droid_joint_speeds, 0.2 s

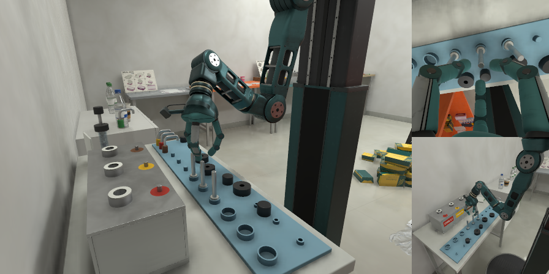R joints 1 5 125 30 -101 144, 416 47 129, 0 0 -100, -66 -75 0, 35, tips 0 -26 153, 22 13 153, -22 13 152. Torso joints 698. Base. Camera 660 612 376, -40 -86 -31, -90 43 -4

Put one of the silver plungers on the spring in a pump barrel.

[0.01, -0.13, -0.14, -0.02, 0.22, -0.14, 0.81, 0.000, 0.026, 0.000, -0.021, -0.015, -0.001, 0.014, -0.009, -0.002, 0.000, 0.000, 0.000, 0.00]
